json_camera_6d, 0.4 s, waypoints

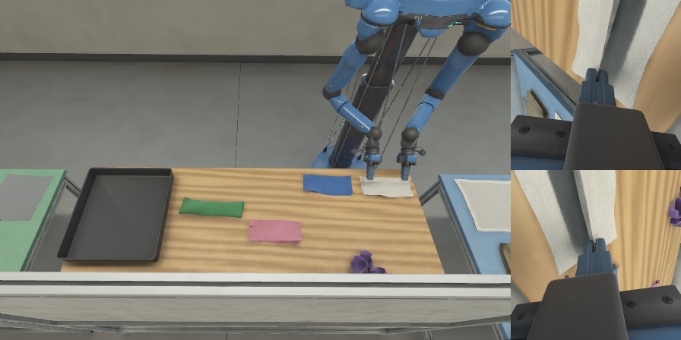R 593 37 1441, -1 98 21, 0 21 -98, 2. L 772 40 1440, -2 98 21, -1 -21 98, 2. Base. Camera 1278, 1 -54 -84
{"right": {"position": [0.593, 0.037, 1.441], "rotation": [1.000, 0.010, -0.002, -0.004, 0.210, -0.978], "gripper": 0.002}, "left": {"position": [0.772, 0.040, 1.440], "rotation": [-1.000, -0.016, -0.009, -0.006, -0.209, 0.978], "gripper": 0.002}, "base": [0.000, 0.000, 0.000]}

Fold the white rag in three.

{"right": {"position": [0.593, 0.028, 1.467], "rotation": [1.000, 0.010, -0.002, -0.003, 0.147, -0.989], "gripper": 0.001}, "left": {"position": [0.773, 0.031, 1.465], "rotation": [-1.000, -0.017, -0.009, -0.006, -0.144, 0.990], "gripper": 0.000}, "base": [0.000, 0.000, 0.000]}
